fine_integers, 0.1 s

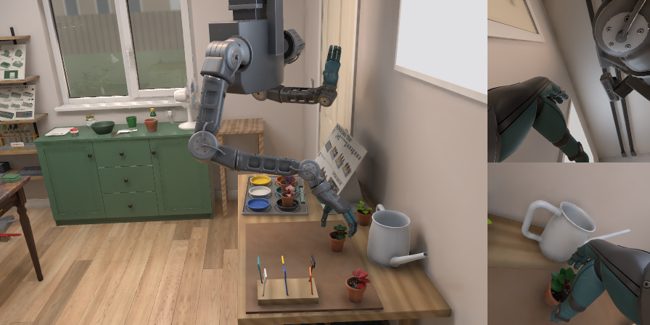R 479 -249 999, 0 0 -100, 100 1 0, 85, tips 15 -4 124, 21 97 125, 4 97 125, -12 97 122. L 235 227 1481, 34 -84 42, -1 -45 -89, 96, tips 15 12 123, 21 -106 124, 4 -106 125, -13 -107 122. Base. Camera 893 -1374 1688, -54 77 -36, 83 56 -4
47898,-24910,99911,22037,22361,65,8547,1464,-363,12440,2128,9657,12514,380,9710,12525,-1233,9748,12206,23451,22655,148135,-4506,15380,-24945,9600,1508,1201,12308,2110,-10569,12422,399,-10623,12529,-1253,-10689,12155,0,0,0

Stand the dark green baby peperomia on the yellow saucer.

47903,-24911,97511,22017,22349,86,8525,1479,-313,12394,2050,9643,12514,382,9727,12525,-1227,9676,12203,23452,22660,148137,-4506,15382,-24944,9600,1503,1198,12309,2112,-10565,12424,399,-10619,12530,-1257,-10690,12154,13,-14,0
